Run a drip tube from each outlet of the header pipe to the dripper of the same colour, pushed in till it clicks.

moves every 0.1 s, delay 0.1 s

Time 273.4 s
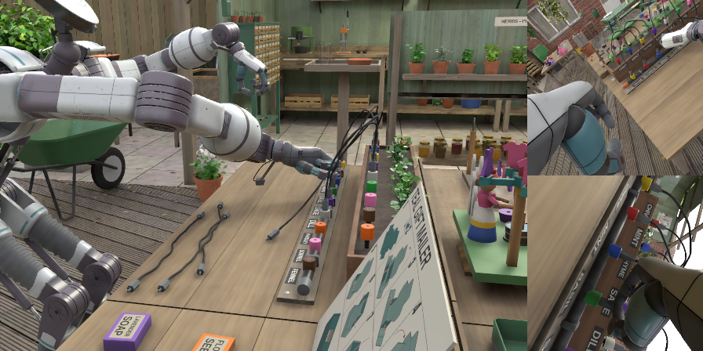C517 R551605598565520427575498566000t525550633i528564634m509556579e450544528 L489567733500600500407500538009t524463633i526420635m508446593e369549791

hold
R500508499
R500501500t504522486i505479485m500500502e500494501 L503502498
R500499500t501507494i501495494m500499507 L503502491
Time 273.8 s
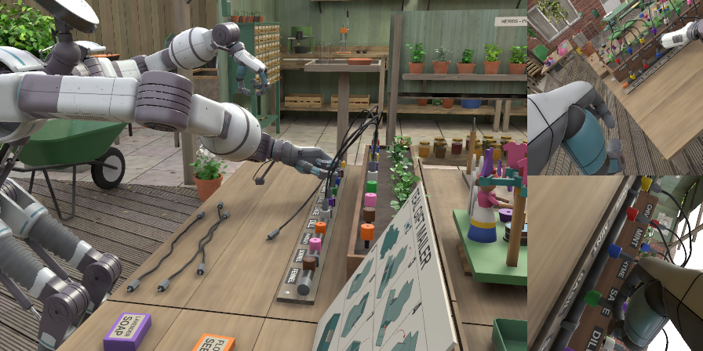C517 R551605598565521427575499566000t525550633i528564634m509556579e450544528 L489567733500600500407500537009t524463633i526420635m508446593e369549791

R499500500t500491501i499511500m500499511 L503501482
R494500505t499487502i498515501m500499510 L504501466501502500500
R488497513t500486502i498515502 L505502452501503500500
R476492522t500492500i499508501m500500504e503495508 L506504443501503499500
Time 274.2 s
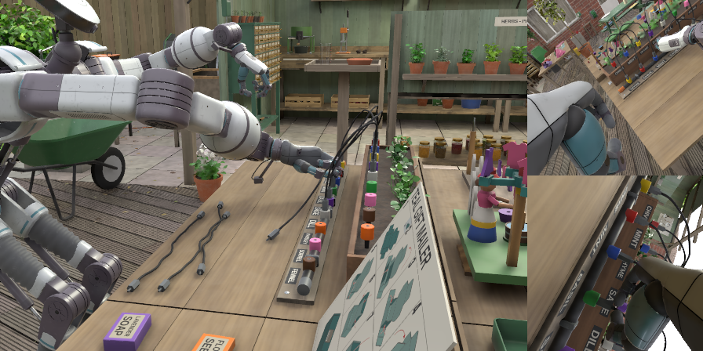C517 R549604600565520426575500566005t524540634i527576635m509554590e450542529 L491568722500600501408500539009t524463633i526420635m508446593e373547790

R464487527t500498499i500501500e503491509 L507504440501503499500
R455477522502502502500t500501500e500488501 L506504439501504499500
R453468510505504504500e496481492 L506504438501505499500
R459461492507506505500t500501500e491477480 L506505438501505499500
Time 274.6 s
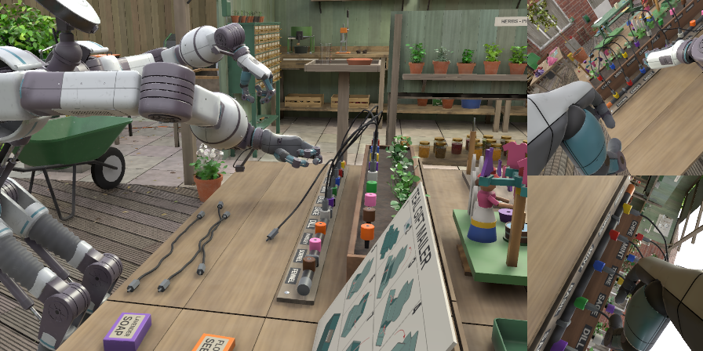C517 R531595609563524426576500565010t524536633i526580635m509554593e450537529 L495570694501600503410500545009t524463633i526420635m508446593e395540785

R467455478508506506500e485475469 L507504438502505499500e548482479
R472460465509507507500e479480459 L507505438502505499500e547480476
R473467456510508507500e475485454 L507504438501506498500
R471478451511509508500e471491450 L506506438501506498500
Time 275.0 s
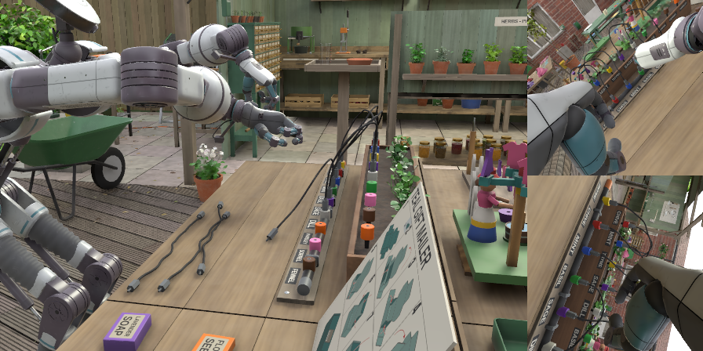C517 R519581598555537425581500559010t524537633i526579635m509554593e445529518 L498571671502600506414499550009t524463633i526420635m508446593e411534778

R471482449512509508500e467495449 L506507439501506499500
R471486448513509508500e464498451 L507507439501506499500
R470489447514509507500e460501451 L507507439501506498500
R470491447514510507500e457502452 L506508439502506498500
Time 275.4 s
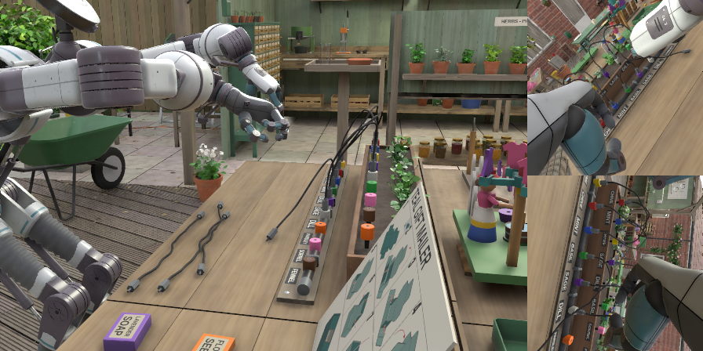C517 R507575577541556428587500549010t524537633i526579635m509554593e432527496 L502574644505600507419499558009t524463633i526420635m508446593e431527764

R470492447514510507500e453503453 L506509439502506498500
R471490448515510507500e450503456 L507508439501506498500
R470494448516510506500e446507458 L506511440501505498500
R470493448516509505500e441508460 L506510440501505498500
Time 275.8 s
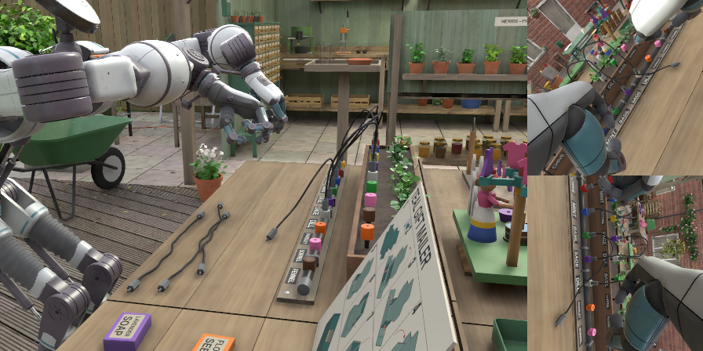C517 R494572555525574437593500537010t524537633i526579635m509554593e412528476 L506578618507599510424499565009t524463633i526420635m508446593e450523744

R470494447516509505500e438507464 L506512440501506498500
R470495447516509505500e435508467 L506514440501506498500
R470495447515509504500e433510471 L507515440500505498500
R469496447515509504500e432511476 L507518441500505498500
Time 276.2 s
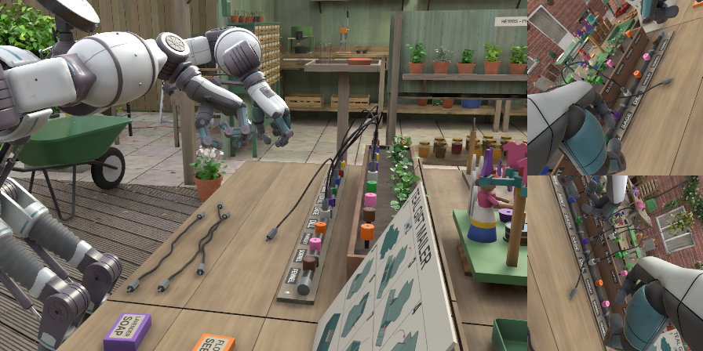C517 R481571533512588454597499524010t524537633i526579635m509554593e386532459 L509583592510599511429499571009t524463633i526420635m508446593e464521722

R470495447515509503500e430510480 L507518442501505498500
R469496447515509502500e429509485 L506520443501504498500
R468498447514508502500e430509490 L506524444500504498500
R469497447514507501500 L506529446500504498500
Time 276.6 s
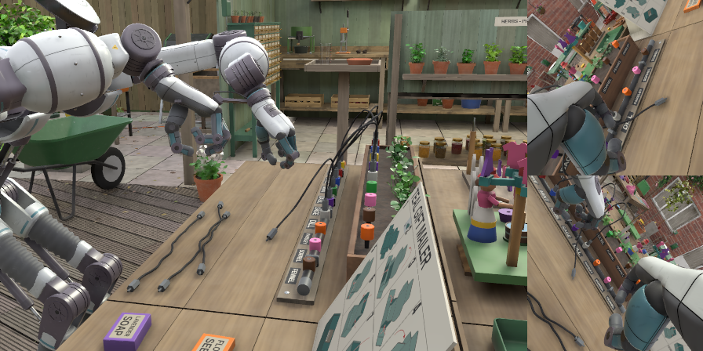C517 R466569508503597475599500511010t524537633i526579635m509554593e349537448 L513592564513598512435499576009t524463633i526420635m508446593e474525692

R469498447513507501500 L506533451500503498500
R468498446512507501500 L505534461500502499500
R468499448510506500500 L504532471
R472498454508505500500 L503524483
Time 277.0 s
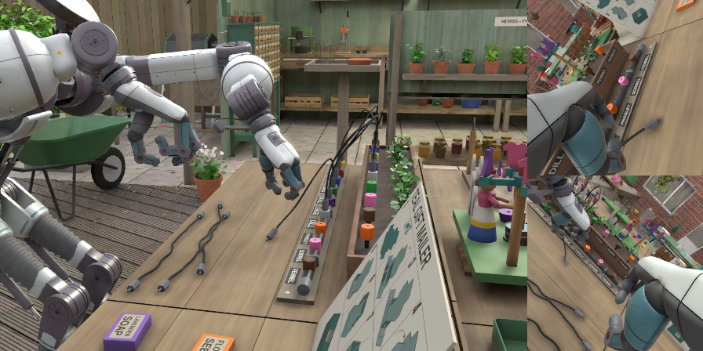C517 R453568485500600493600500501010t524537633i526579635m509554593e322541448 L516606547514598513437499578009t524463633i526420635m508446593e477535673

R476498462506504500500 L502515491e500507492
R484499474504502500500 L502507497
R490500484502501500500e488504502
R496500493 L500501501
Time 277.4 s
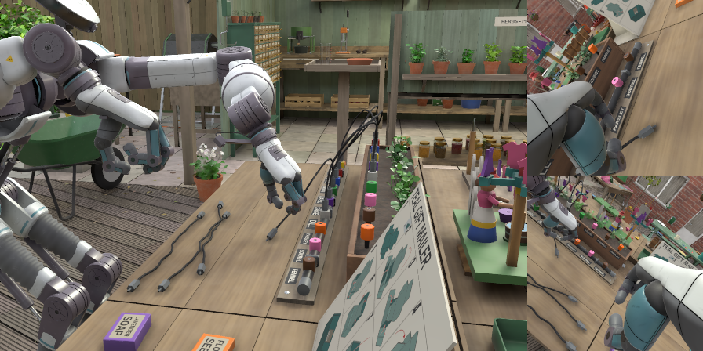C517 R445568473500600500600500497010t524537633i526579635m509554593e311542450 L516610544514598512437499578009t524463633i526420635m508446593e477537671

hold
hold
hold
L496505497500498500500
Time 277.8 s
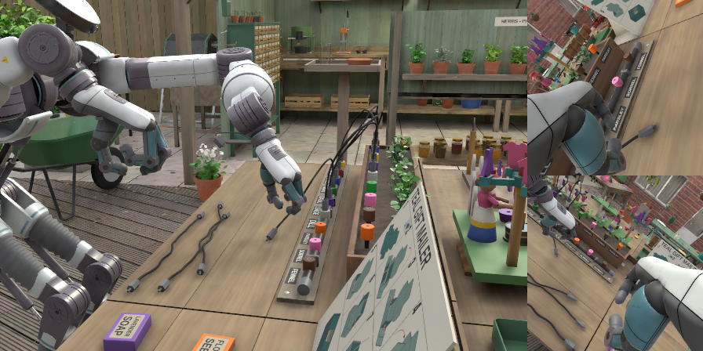C517 R445568473500600500600500497010t524537633i526579635m509554593e311543450 L516610544515598512437500578009t524463633i526420635m508446593e477537671

L491511494500495499500
L486518491500492499500
L485521489501489499500e499509479
L486522491501490499500e498507480
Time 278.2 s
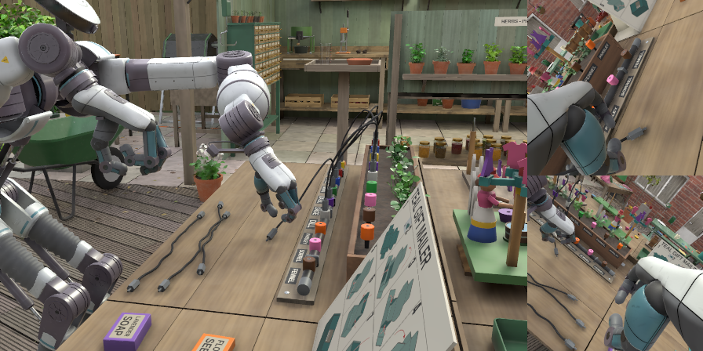C517 R445568473500600500600500497010t524537633i526579635m509554593e311543450 L511617541514598514429500570009t524463633i526420635m508446593e477541665

L490521494500494499500
L495516497500497500500
L498512499
hold
